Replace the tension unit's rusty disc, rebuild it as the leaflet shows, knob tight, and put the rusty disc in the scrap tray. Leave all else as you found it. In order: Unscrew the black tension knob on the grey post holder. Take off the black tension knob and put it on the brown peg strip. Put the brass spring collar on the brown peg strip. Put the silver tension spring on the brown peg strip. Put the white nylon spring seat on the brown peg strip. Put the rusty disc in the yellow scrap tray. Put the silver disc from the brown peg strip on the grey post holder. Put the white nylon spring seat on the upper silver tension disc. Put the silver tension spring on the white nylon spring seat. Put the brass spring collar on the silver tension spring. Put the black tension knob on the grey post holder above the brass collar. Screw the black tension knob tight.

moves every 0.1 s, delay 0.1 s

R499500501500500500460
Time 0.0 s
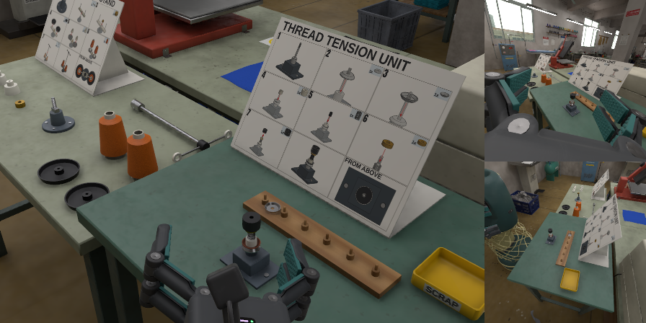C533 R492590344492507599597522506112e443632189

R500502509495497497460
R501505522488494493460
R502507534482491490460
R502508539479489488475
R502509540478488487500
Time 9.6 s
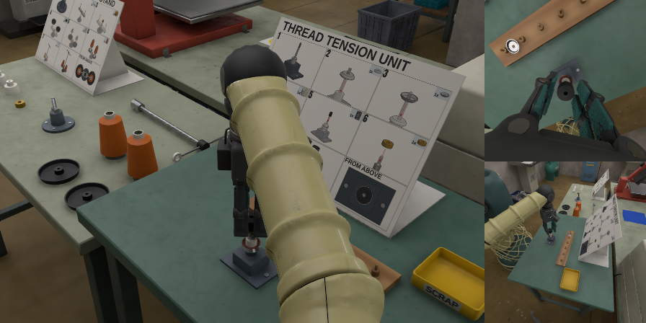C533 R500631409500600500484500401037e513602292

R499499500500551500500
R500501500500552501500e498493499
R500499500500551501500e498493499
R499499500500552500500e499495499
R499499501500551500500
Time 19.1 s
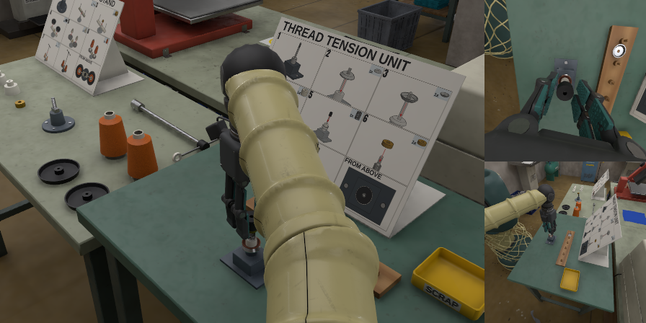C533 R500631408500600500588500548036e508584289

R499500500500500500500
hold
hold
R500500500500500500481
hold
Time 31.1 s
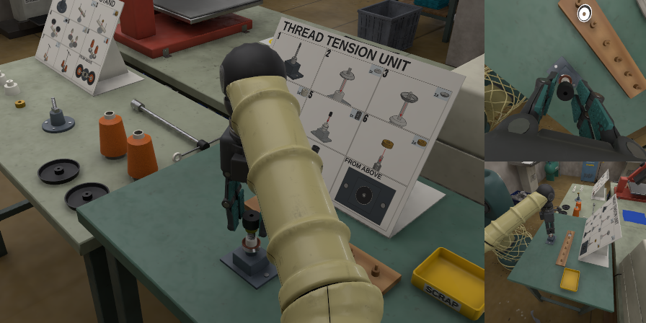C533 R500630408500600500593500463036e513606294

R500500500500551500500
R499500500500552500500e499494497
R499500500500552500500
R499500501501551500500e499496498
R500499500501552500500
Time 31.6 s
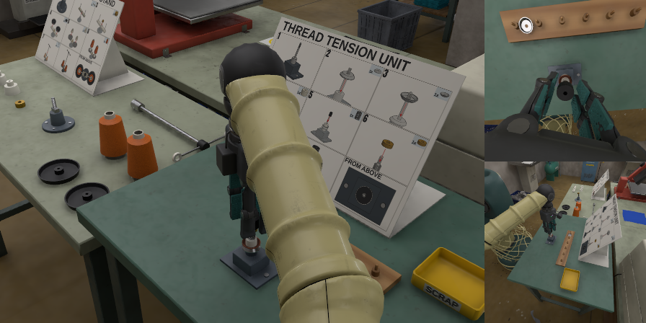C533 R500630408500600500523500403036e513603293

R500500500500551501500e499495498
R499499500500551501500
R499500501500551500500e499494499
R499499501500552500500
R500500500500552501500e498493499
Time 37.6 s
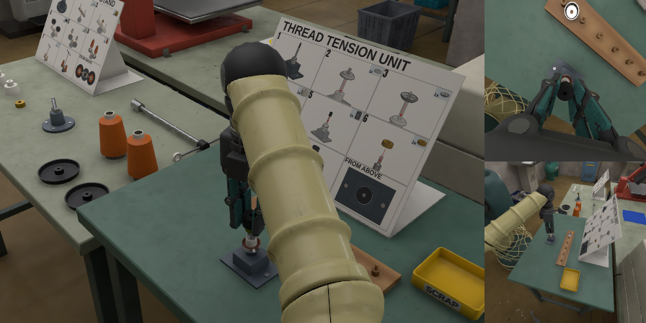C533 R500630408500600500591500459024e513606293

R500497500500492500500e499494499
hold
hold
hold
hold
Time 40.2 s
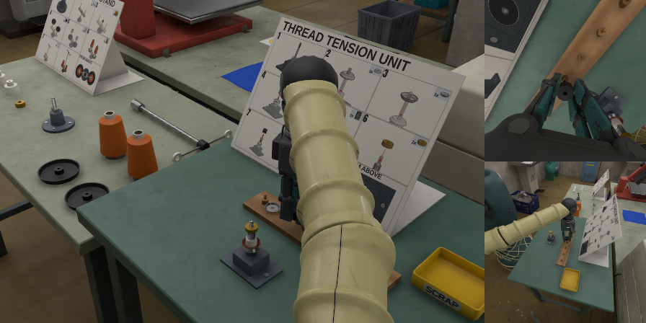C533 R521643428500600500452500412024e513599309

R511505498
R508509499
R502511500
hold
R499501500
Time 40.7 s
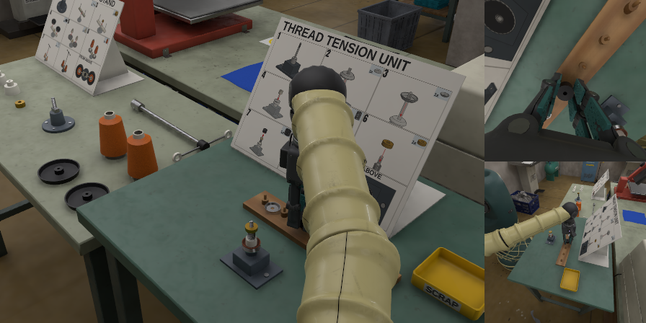C533 R524647428500600500452500412024e513600308

hold
hold
hold
R500500500500500500515
hold
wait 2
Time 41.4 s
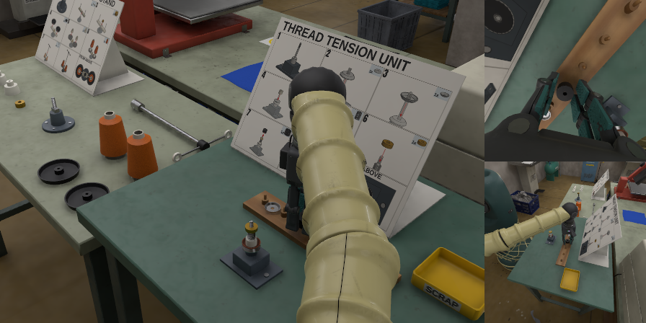C533 R524647428500600500452500412040e513600308

R499493500e500500501
R499483500e499496502
R497476498500498497500e498490499
R493474495500493494500e497486493
R489477492501487490500e497486487
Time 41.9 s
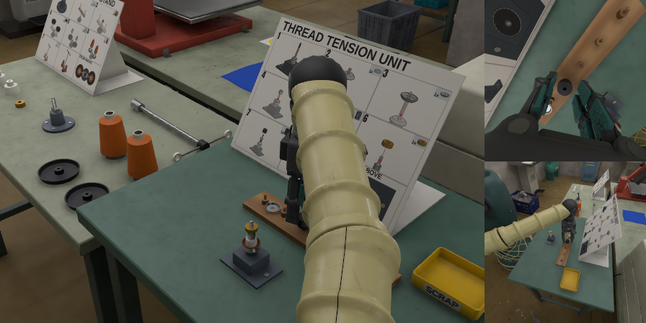C533 R524641427501600501453501412039e513598308

R487484490501482486500e498491483
R486489489501480483500e498493480
R486490488501479483500e498495477
R485490488501479483500
R485491488502479483500
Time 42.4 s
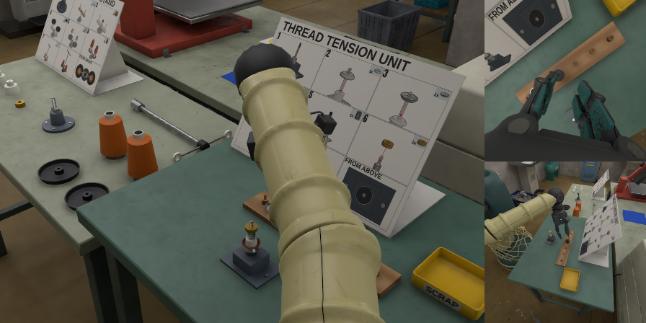C533 R517632422526596507486511402039e511593299

R484491488502480484500
R484491487501480484500e497501473
R484490488501479483500e497504473
R485491488501479484500
R485491488501479484500
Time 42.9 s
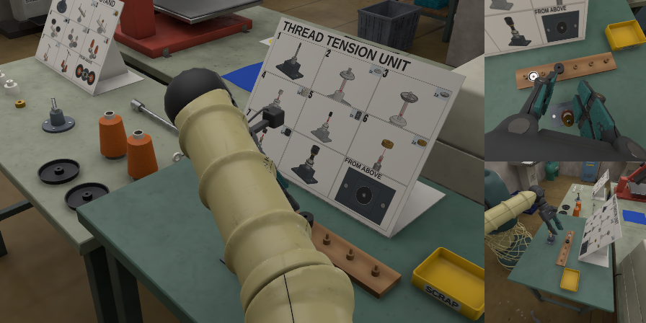C533 R509627415549583526530512405039e510592284

R485493489501479483500
R487499491501482486500
R490509493501488491500
R494516496501493495500e499513487
R498518499e501512495
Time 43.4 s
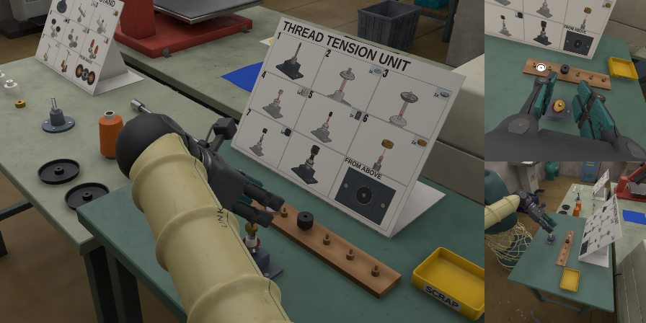C533 R502626410557568546561501421039e507595269

R499514500e502509498
R500506500500500500500
hold
hold
hold
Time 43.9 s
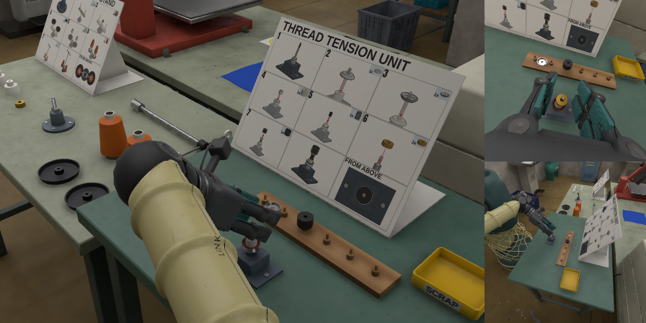C533 R501632409557567548563500423039e507599268

hold
R499499500500500500474
hold
hold
hold
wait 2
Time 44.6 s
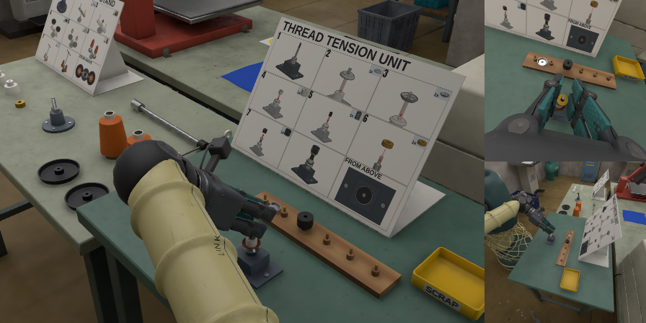C533 R501631409557567548564501423019e507599268

R500494501
R500483500
R503476500
R509476500500501500500
R522486500500502500500e499500497
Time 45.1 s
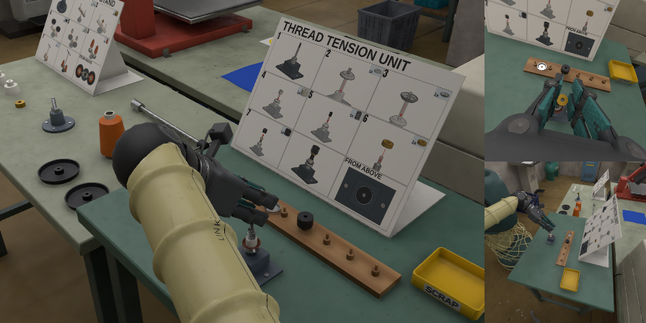C533 R502624409558567547563500423019e506596268

R537504500500503500500e500509495
R546518500500504499500e501514494
R550523499500505499500e502516494
R546523499501504499500
R540523500501504500500
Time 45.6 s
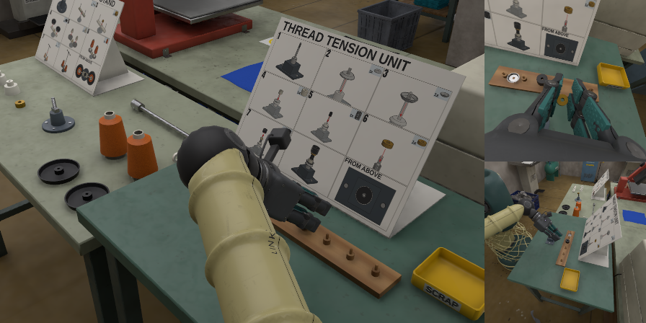C533 R525630409561567543558500418019e507600265

R528522500
R514521500500501499500
R504514500
R500506500
hold
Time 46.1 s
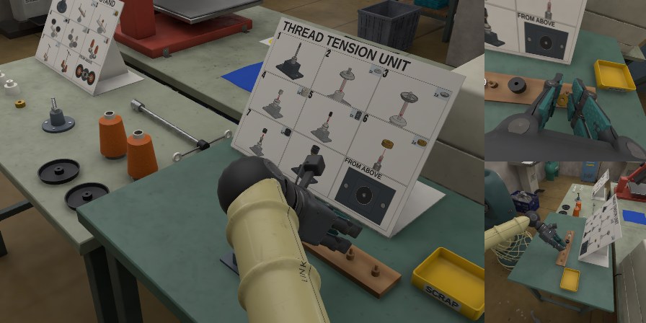C533 R535640409562566542555500417019e507604265

hold
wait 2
R508500502
R516501503e501503502
R516503504e502506504
R512505503
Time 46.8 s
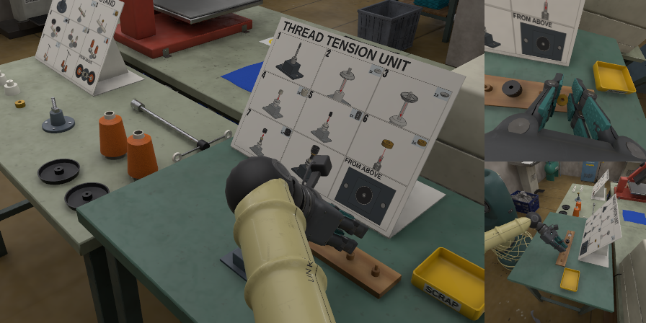C533 R539640409562567541555500417019e507605265

R506507501
R501509500
R499510500
R499509501
hold
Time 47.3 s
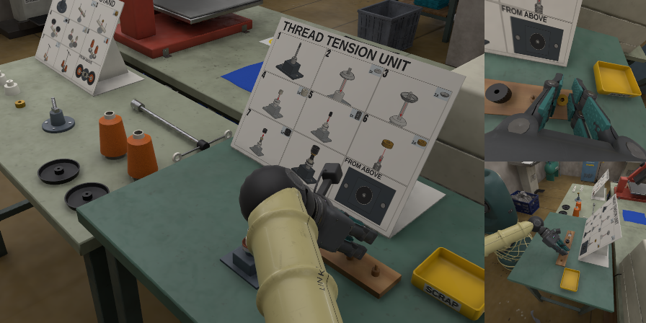C533 R542645410562566542555500417019e508607266

R500500500
hold
R499500500
hold
hold
hold
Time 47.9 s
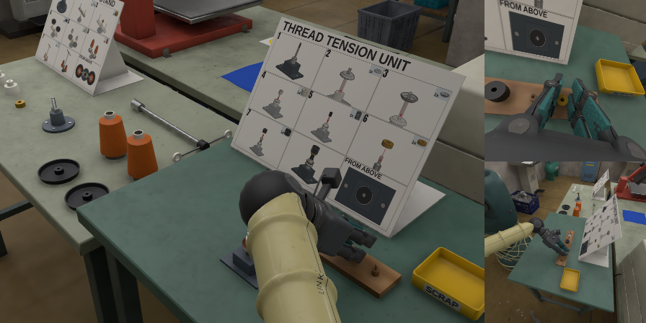C533 R542646410562566542555500417019e508607266

R500499501500500500515
R500499501500500500510
hold
hold
R499493500
R499482500
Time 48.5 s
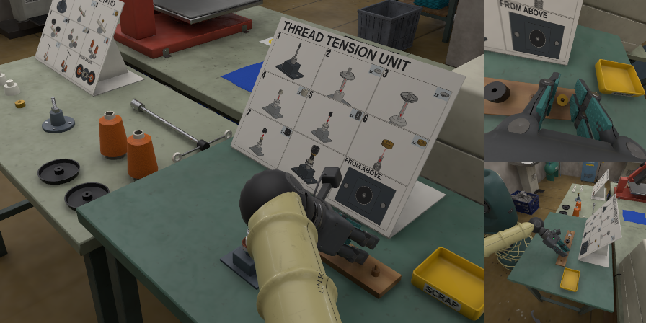C533 R542646410562566542555500417029e508607266

R491473500
R478470499500498500500e498492500
R465471499500497500500
R456478499499496500500
R450482500499496500500
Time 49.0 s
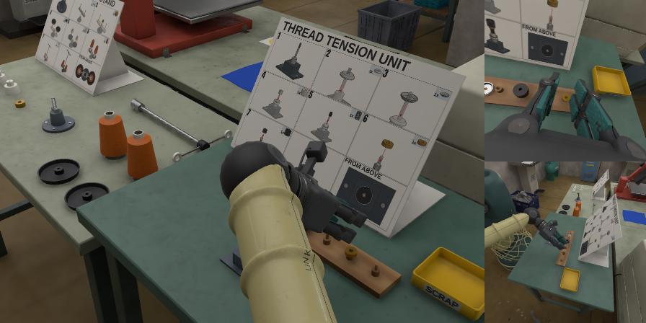C533 R533633410561566543557500418029e507603265

R447484500500496500500e499491503
R450486500500496501500e500492504
R454489500500496501500e500491505
R465499500499496500500e500495505
R479514500499498500500
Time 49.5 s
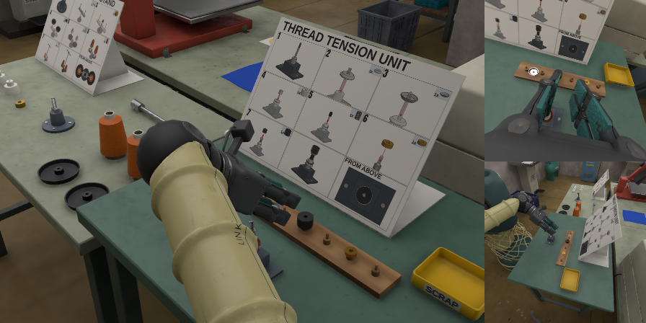C533 R507624409558566548563501423029e506597266

R492523501
R498523501
R499516500
R499507500
hold
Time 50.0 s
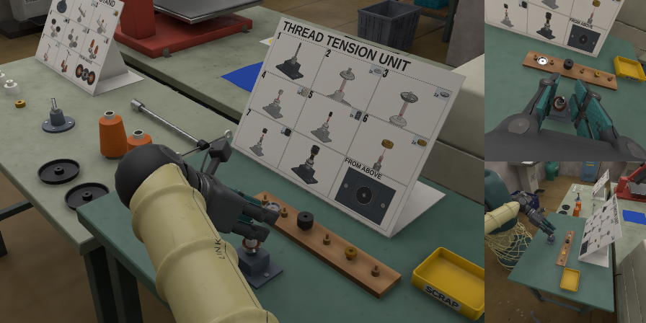C533 R501633409557566548565500424029e507599267

hold
hold
hold
R500500500500500500480
hold
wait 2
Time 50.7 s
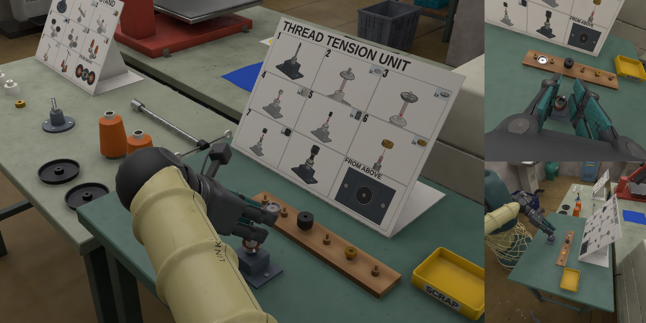C533 R501634409557567548565500424015e507599267

hold
hold
R499493501
R499483501e500496501
R499475501e499492501
R500471501e498489501
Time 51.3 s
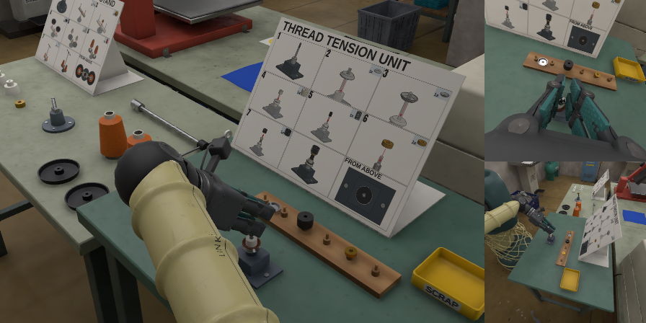C533 R501630409557567549565500424012e507598267

R509478503e499494501
R523494507500501500500
R536510510500502500500
R541521512501503500500
R540525512501503499500e505515506
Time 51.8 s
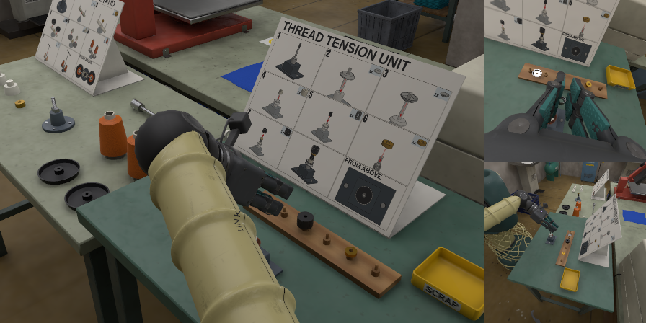C533 R510624412557567547564500423012e507596268

R534526510500502499500
R524525507500502499500
R511521504
R503515502
hold
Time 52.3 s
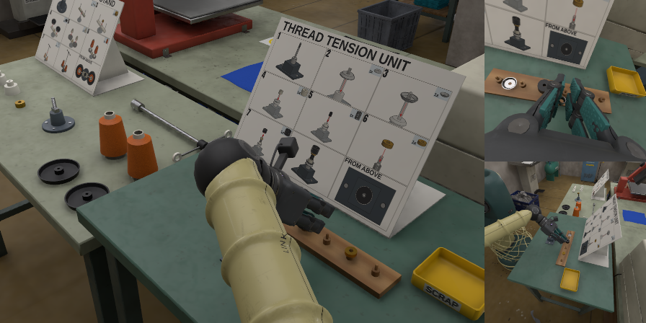C533 R526637416559567545560500420012e509602271

hold
R499500500
hold
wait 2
R509500504
R518501508e502503505
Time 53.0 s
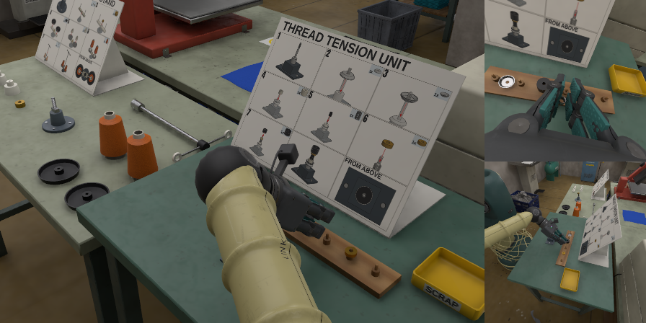C533 R526639417560566545560500420012e509603271

R518504508e502504505
R513506505e502506503
R506507502e501505501
R501509501
hold
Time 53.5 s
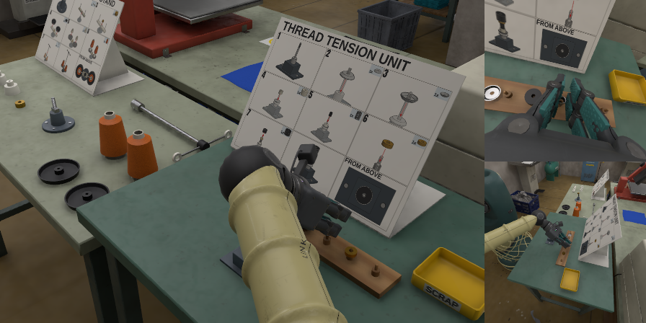C533 R534642420559567545561500420012e510605273

R500501500
R499500500
hold
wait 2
R500500500500500500517
hold
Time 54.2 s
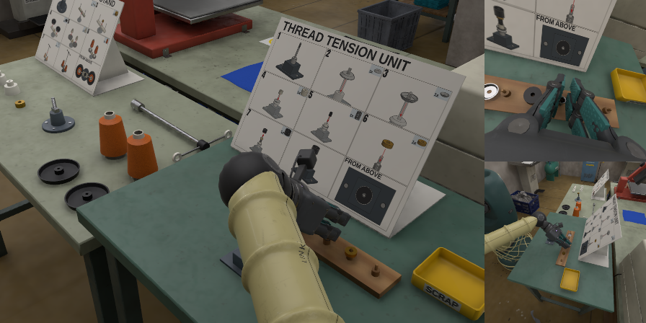C533 R534643420560566545561500420012e510605273

hold
hold
R499493500
R499482500
R492474498
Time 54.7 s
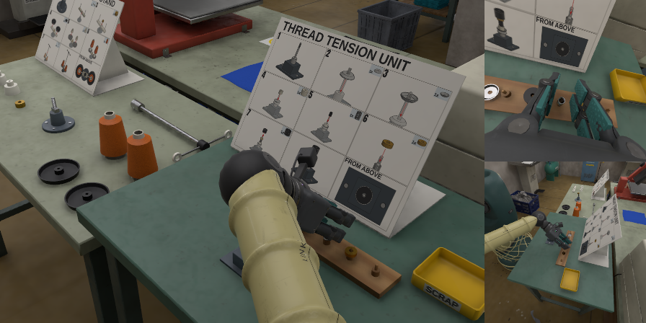C533 R534641419560566545561500420030e510605273

R480471495e498491496
R468472491500499500500
R460479488
R454482486e496490493
R453484486e497491495
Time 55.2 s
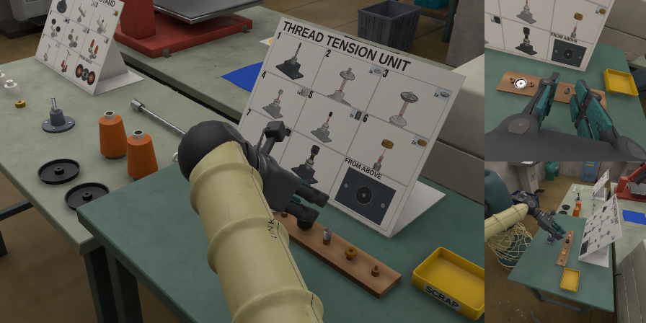C533 R519628415559566546561500421030e508599271

R458490488e498492498
R467500490499499501500e499497499
R478511495
R490521498
R497524500500500500500
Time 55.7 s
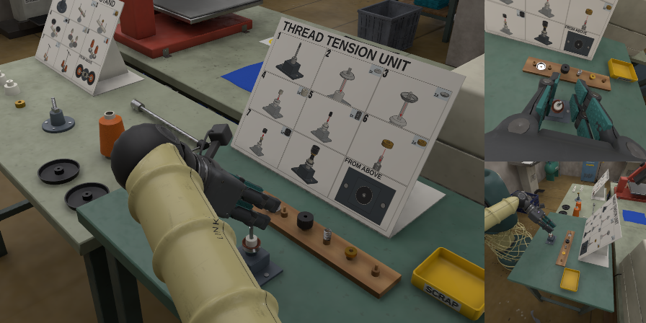C533 R501627409559567546562500421030e507596269

R500522500
R500515500
hold
hold
hold
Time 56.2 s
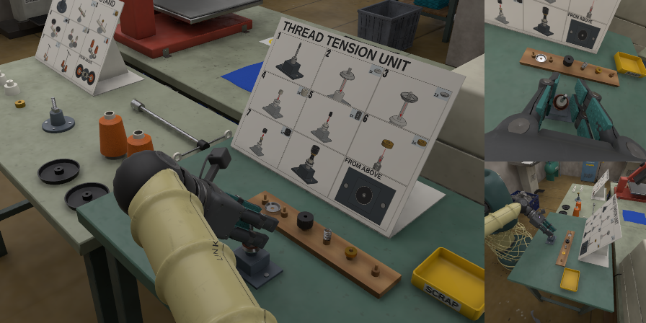C533 R501636409559567546562500421030e508599269

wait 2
R500500501500500500482
hold
R499500500
hold
R499494500
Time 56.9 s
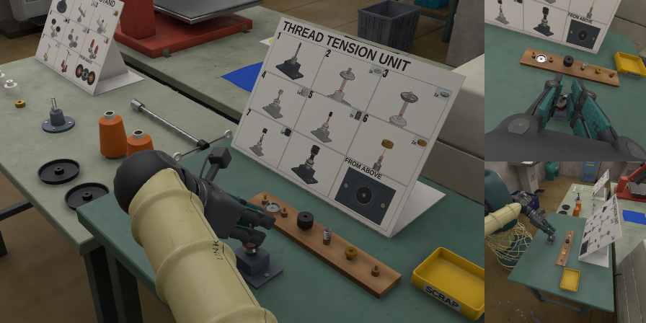C533 R501636409558567546562500421017e508599269

R499484500e499496500
R499475500e498492501
R499471500e498490501
R503470499e497490499
R509475498500501500500e497492497
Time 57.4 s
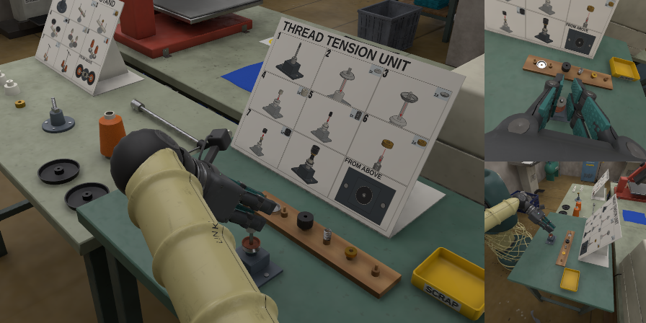C533 R501626409558567546562500422017e507596269

R521486495500502500500e497499492
R536502492500504500500e498508487
R545513490500505500500e499515485
R549517490500505499500
R549518489501505499500
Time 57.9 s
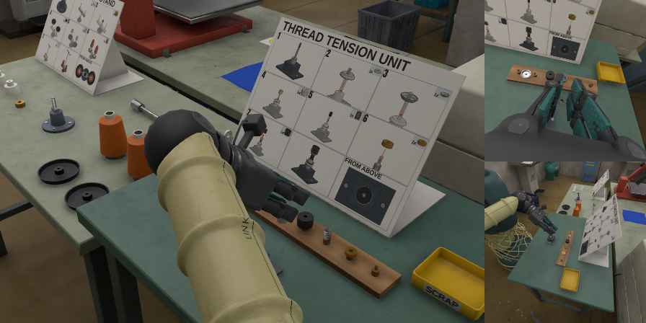C533 R516622406560567543558500418017e506598264

R548517489501505499500
R544517490500504499500e499513491
R539519491500504500500
R527519494500503500500
R512518497
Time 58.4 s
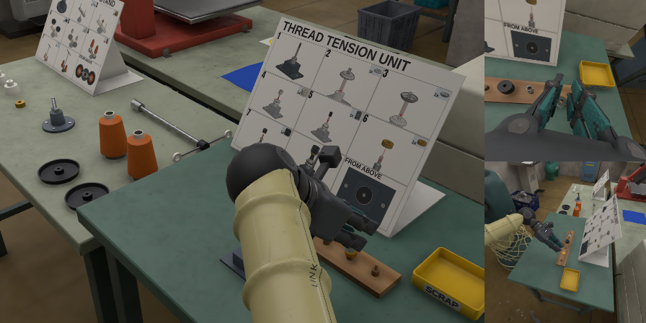C533 R541632400564567538551501414017e505604258

R503514499
hold
R500501500
hold
hold
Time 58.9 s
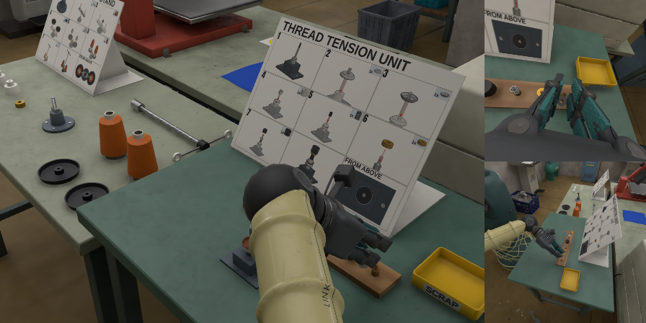C533 R544638399564567537550500413017e505606258

hold
R507500503
R515501504
R514504504
R509506502
R504507501e501506501
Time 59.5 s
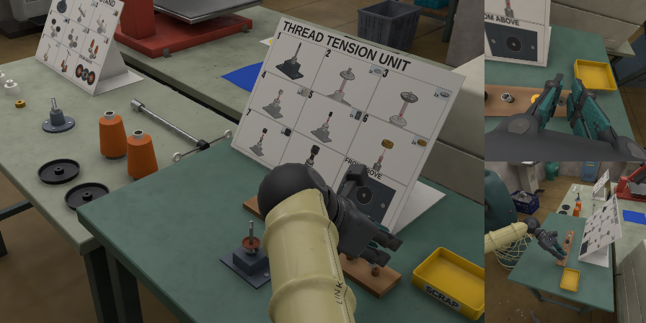C533 R549639401564567537550500413017e505606259

R501508501
hold
R499501500
hold
hold
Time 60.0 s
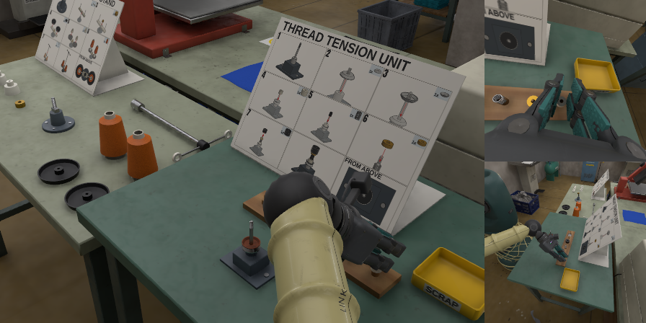C533 R550642401564567537550500413017e506608259

hold
R499499501500500500525
hold
hold
hold
hold
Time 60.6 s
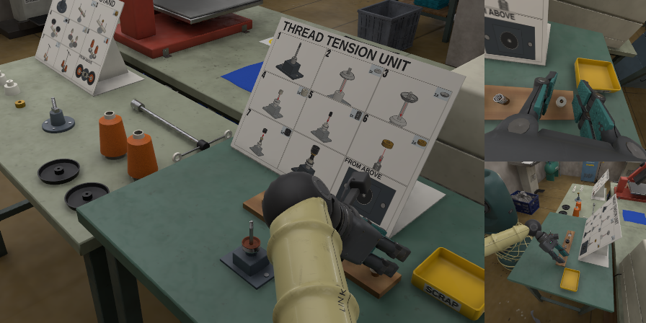C533 R550642401564567537550500413042e506608259

hold
R498493500
R496482500
R485476503500499500500
R468477506500496500500e499492500
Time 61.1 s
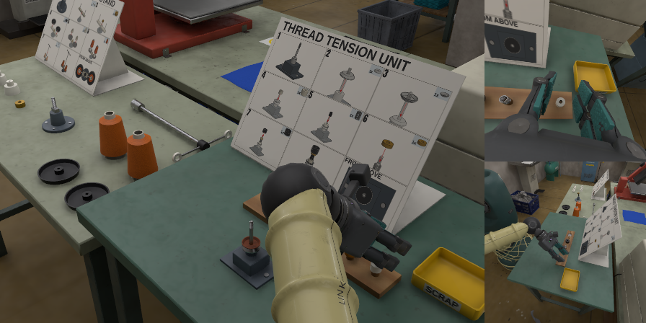C533 R549637401564567537550500413042e505606259

R456479508500494500500e499493501
R450484509500494500500e500492504
R448486510500494500500e501492506
R448487510500493500500e501492508
R448487509499494500500
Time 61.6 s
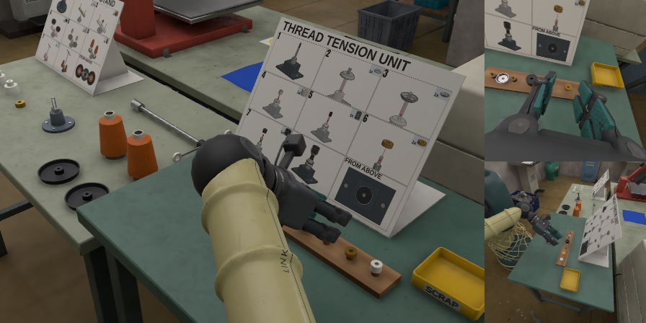C533 R524628405560566545559500419042e505602260

R449487509500494500500
R455495509500494501500
R468507506500496501500e503500509
R482518504
R493525502499499500500
